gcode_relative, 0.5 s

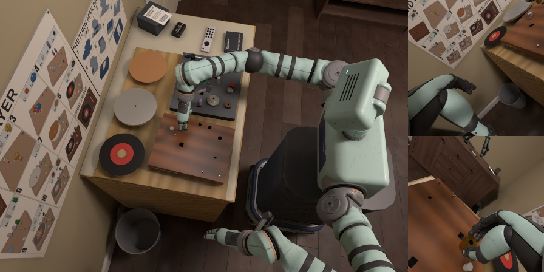R 620 -15 145, -1 -1 -100, 10 99 -1, 19, tips 14 24 105, 21 56 106, 5 55 106. L 430 359 192, 0 1 -100, -100 0 0, 81, tips 13 10 103, 18 -89 104, 3 -90 105. Base. Camera 521 422 1095, 2 -39 -92, -99 -16 4

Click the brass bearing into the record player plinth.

T1 G91 G1 X6.8 Y47.6 Z-35.8 A0.0 B-0.5 C5.7 S3.8
T2 G91 G1 X0.0 Y0.5 Z-0.2
